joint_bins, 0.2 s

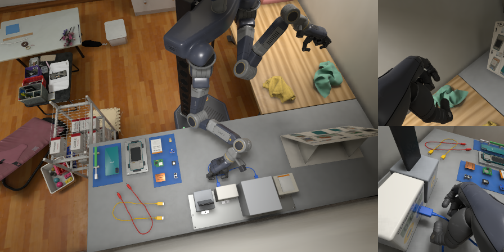R joints 54 29 -41 87 -28 -107 120, 408 -529 61, 29 -34 -89, -74 -67 1, 17, tips 17 24 107, 17 70 108, 7 43 74, -10 40 66, -22 39 58. L joints -54 72 39 121 -66 -92 -14, 479 196 373, 38 3 -93, -81 -46 -35, 24, tips 17 -18 107, 17 -70 108, 6 -44 74, -10 -40 66, -21 -39 60. Torso joints 575. Base. Camera 411 -768 1157, -24 33 -91, 82 57 -1

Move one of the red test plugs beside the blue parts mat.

132 125 122 147 123 119 104 46 128 128 128 128 128 128 128 128 128 128 128 128 128 128 128 134 126 158 137 167 120 103 46 128 129 128 128 130 127 128 128 127 128 128 127 128 128 128 127 128 128 128
